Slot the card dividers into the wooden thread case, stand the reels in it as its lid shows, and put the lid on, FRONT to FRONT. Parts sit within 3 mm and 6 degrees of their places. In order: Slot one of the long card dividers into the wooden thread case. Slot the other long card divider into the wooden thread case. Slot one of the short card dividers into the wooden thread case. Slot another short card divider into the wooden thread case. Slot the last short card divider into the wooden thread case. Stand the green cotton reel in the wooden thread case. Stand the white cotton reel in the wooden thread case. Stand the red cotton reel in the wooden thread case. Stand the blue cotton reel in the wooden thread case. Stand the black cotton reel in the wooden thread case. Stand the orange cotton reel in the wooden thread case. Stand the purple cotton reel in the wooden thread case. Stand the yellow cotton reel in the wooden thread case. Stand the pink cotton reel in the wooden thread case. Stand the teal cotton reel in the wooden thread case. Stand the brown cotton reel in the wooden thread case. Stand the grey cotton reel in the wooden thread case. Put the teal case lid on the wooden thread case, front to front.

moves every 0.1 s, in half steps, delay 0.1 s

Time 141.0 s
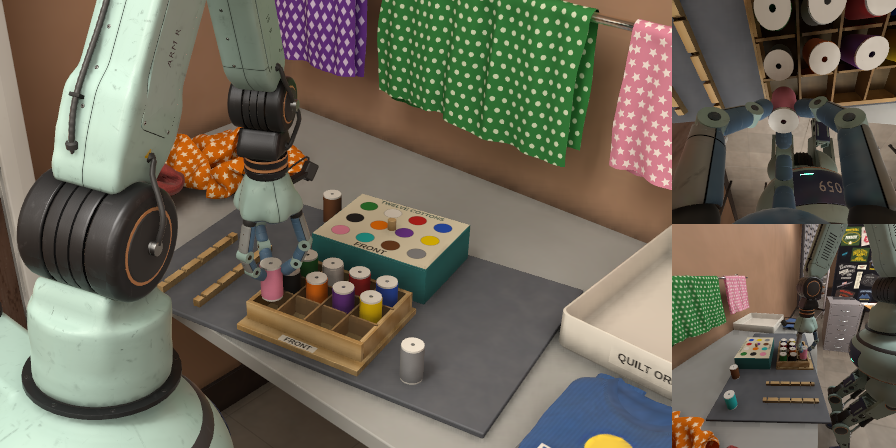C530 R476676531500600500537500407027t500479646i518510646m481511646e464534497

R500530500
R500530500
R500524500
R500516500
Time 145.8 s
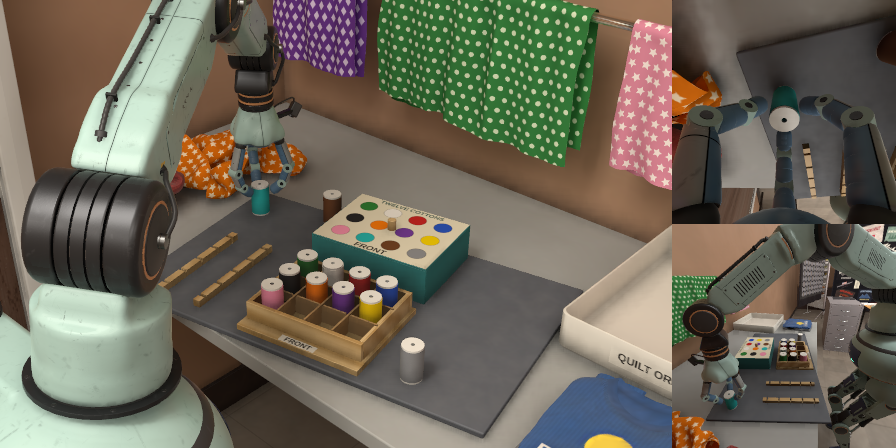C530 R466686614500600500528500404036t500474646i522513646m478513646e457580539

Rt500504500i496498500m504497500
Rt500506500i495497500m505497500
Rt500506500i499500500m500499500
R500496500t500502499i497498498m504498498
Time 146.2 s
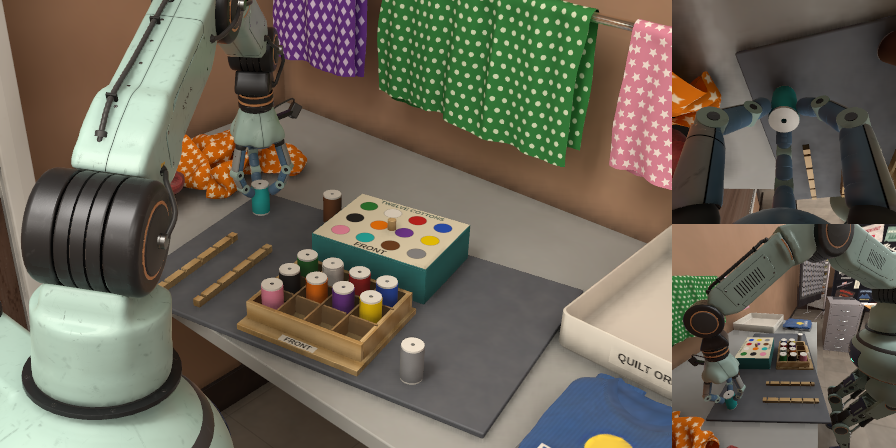C530 R466686614500600500528500404029t500478647i520511647m481511647e457580539

R500478500t500506496i491495495m509495495
R500454497t500509495i486491493m515491492
R504428487t500511495i486492493
R506412473t500510496
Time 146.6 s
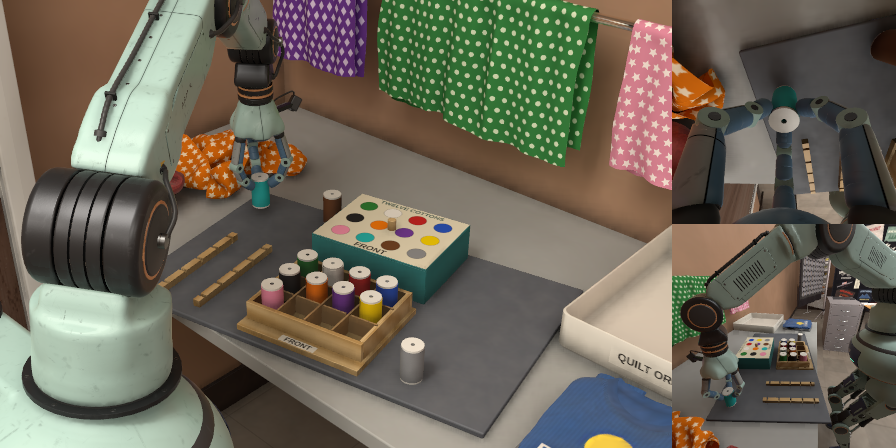C530 R466679613500600500528500404027t500478646i519511646m482510646e457574536

R512418448
R516436426
R522458407
R525478398
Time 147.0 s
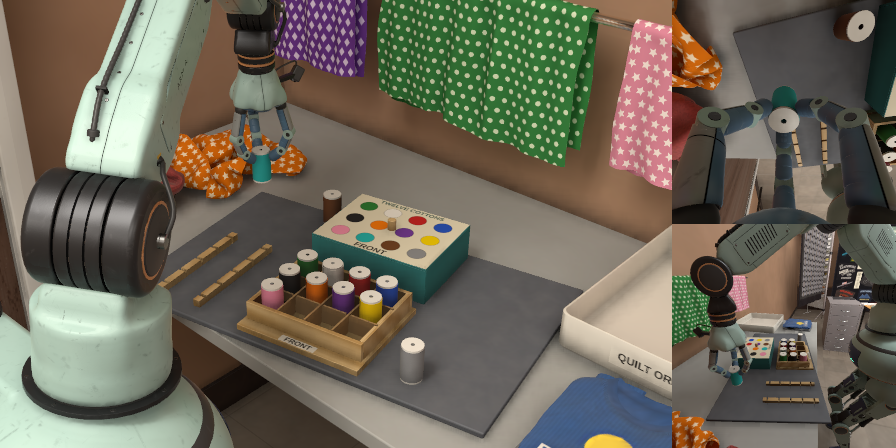C530 R469663601500600501528501404027t500478646i519511646m482510646e459555524

R525492393
R525498393
R525500395
R525502395
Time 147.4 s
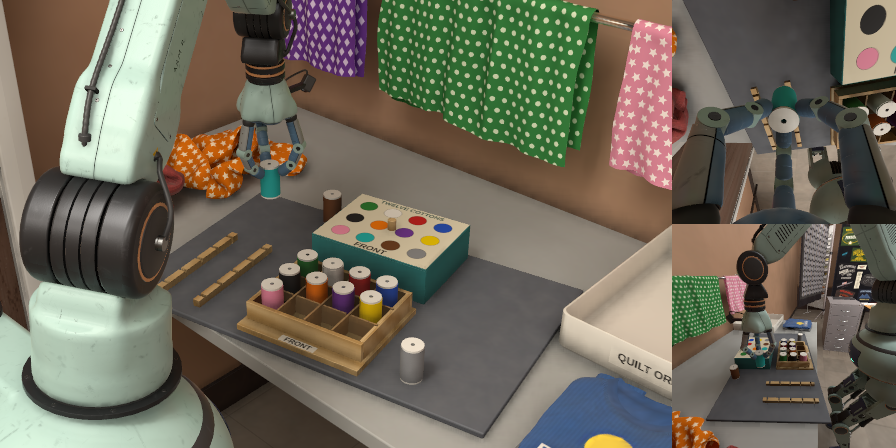C530 R474661578500600501528501404027t500478646i519511646m482510646e461542510

R523502397
R523500394
R523500394
R525500395
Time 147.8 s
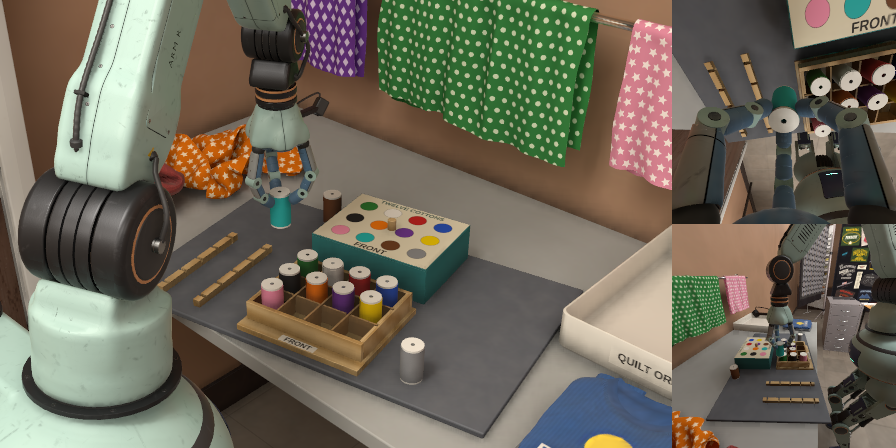C530 R479662555500600501528501404027t500478646i519511646m482510646e462533497

R525500395i487492494m514493494
R523506400
R520528415499498499500
R515550433
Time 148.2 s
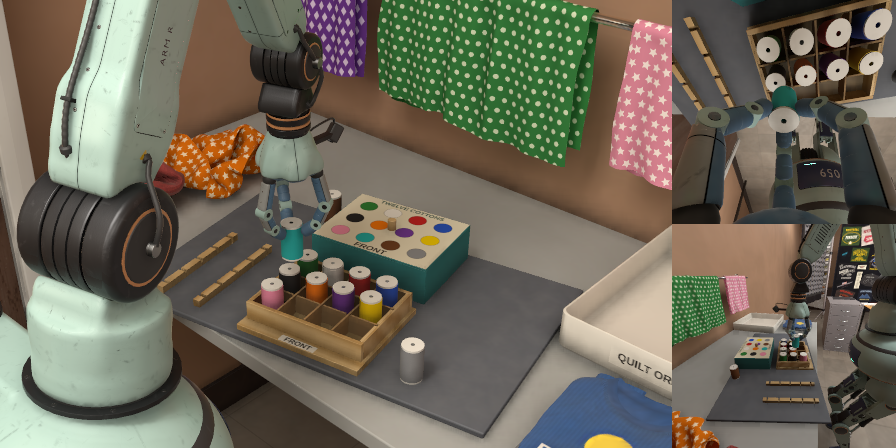C530 R485663533499600501528501404027t500478646i519511646m482510646e463529487

R510558463
R504550487
R501528499
hold
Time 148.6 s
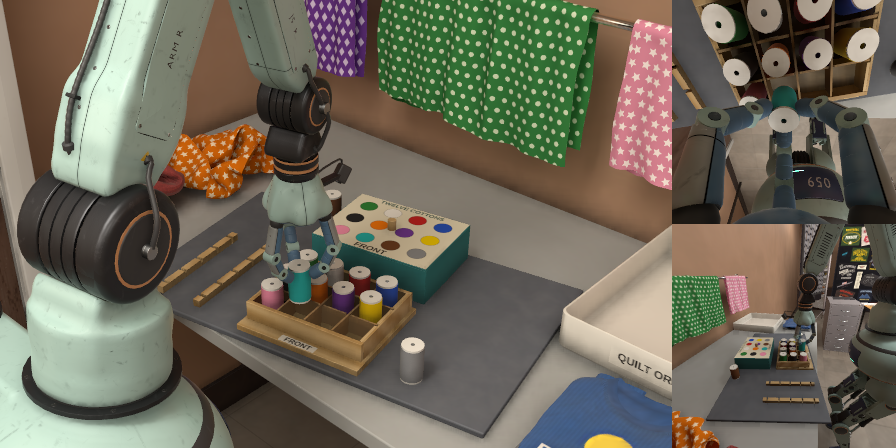C530 R486674526500600500529500404027t500478646i519511646m482510646e468533492

hold
hold
R497508500
R497518500
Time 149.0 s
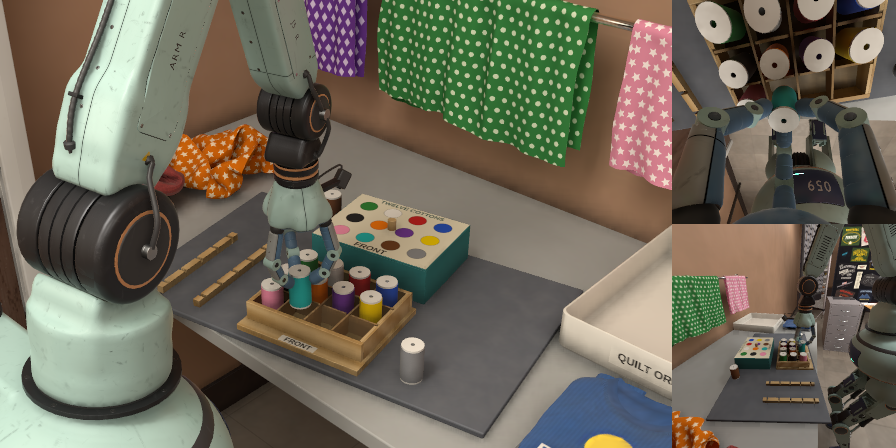C530 R486674525500600500529500404027t500478646i519511646m482510646e468533493

R499528499
R500530500
R500528500
R500524500
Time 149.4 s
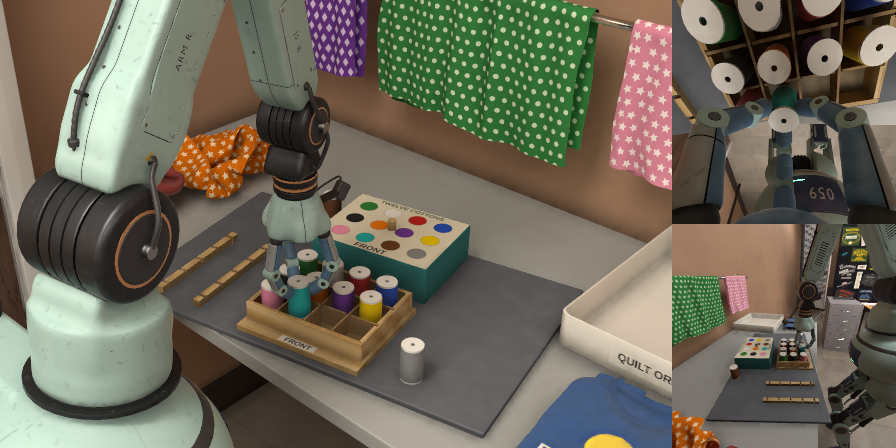C530 R486680525500600500529500404027t500478646i519511646m482510646e471537497

R500518500
R500510500t500508497i489495496m510495495
R500504500t500503499i496498499m504498499
Rt500499500i501500500m499500500
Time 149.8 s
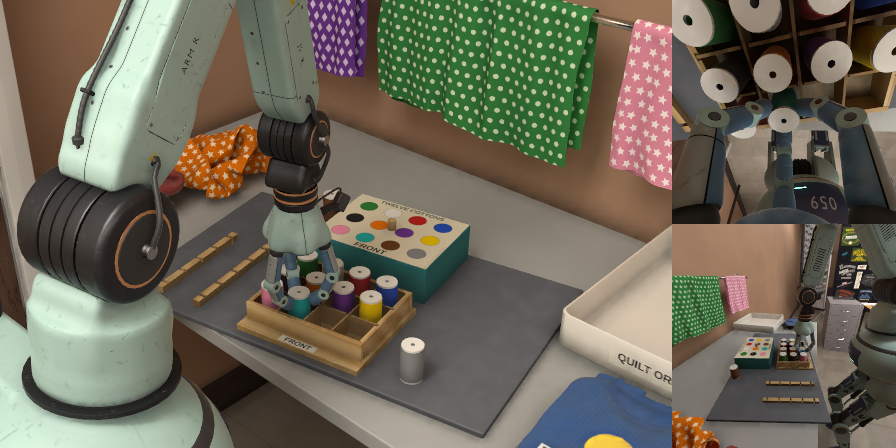C530 R486683525500600500529500404027t500478646i519511646m482511646e472539500

Rt500497500i503501500m497501500
Rt500495500i504502500m496502500
Rt500494500i505503500m494504500
Rt500496500i503502500m495503500
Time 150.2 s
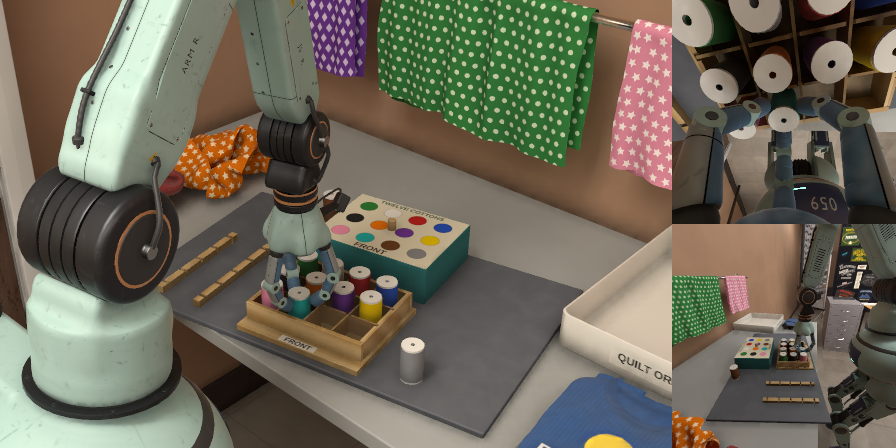C530 R486683525500600500529500404034t500474646i522512647m479512647e472539500

Rm497502500
hold
hold
R500478500
